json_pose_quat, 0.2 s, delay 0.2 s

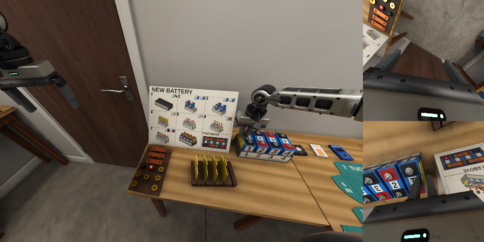R 440 -362 109, 0 0 -100, 31 95 0, 16. L 490 320 322, 0 0 -100, 0 100 0, 110. Base. Camera 122 -14 536, 73 -13 -67, -17 -98 0
{"right": {"position": [0.440, -0.362, 0.109], "rotation": [0.001, -0.156, -0.988, 0.001], "gripper": 0.016}, "left": {"position": [0.490, 0.320, 0.322], "rotation": [0.000, -0.001, 1.000, 0.000], "gripper": 0.110}, "base": [0.000, 0.000, 0.000]}

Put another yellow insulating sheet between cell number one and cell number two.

{"right": {"position": [0.434, -0.355, 0.134], "rotation": [0.002, -0.151, -0.989, 0.001]}}
